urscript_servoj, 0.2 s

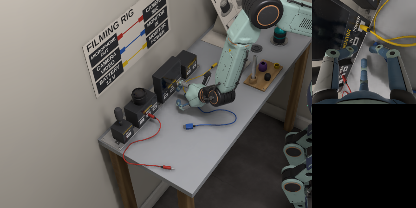R joints -26 48 110 -110 51 -19, 554 99 40, 69 -44 -58, -49 31 -82, 35, tips 0 -26 146, 20 11 146, -23 13 146. Torso joints 280. Base. Camera 233 1287 1309, 24 -64 -73, -96 -25 -9
servoj([-0.4623, 0.8450, 1.9117, -1.9166, 0.8937, -0.3359])
rq_move(193)
set_thumb([0.000, -0.026, 0.146])
set_index([0.020, 0.011, 0.146])
set_middle([-0.023, 0.013, 0.146])
set_torso([0.280])
set_base([0.000, 0.000, 0.0000])

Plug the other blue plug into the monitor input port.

servoj([-0.4666, 0.8566, 1.8894, -1.9062, 0.8901, -0.3487])
rq_move(179)
set_thumb([0.000, -0.026, 0.147])
set_index([0.028, 0.019, 0.148])
set_middle([-0.022, 0.013, 0.146])
set_base([0.000, 0.000, -0.0004])
